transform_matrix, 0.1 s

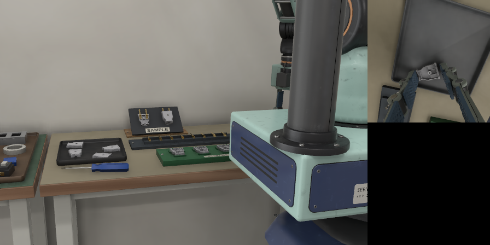R 492 -161 880, 0 0 -100, -88 -48 0, 46. Base. Camera -486 393 1179, 94 -24 -25, -25 -97 1
matrix: 0.480 -0.877 -0.003 0.492 -0.877 -0.480 -0.004 -0.161 0.002 0.004 -1.000 0.880; gripper: 0.046
base: 0.000 0.000 0.000

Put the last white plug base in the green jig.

gripper: 0.032
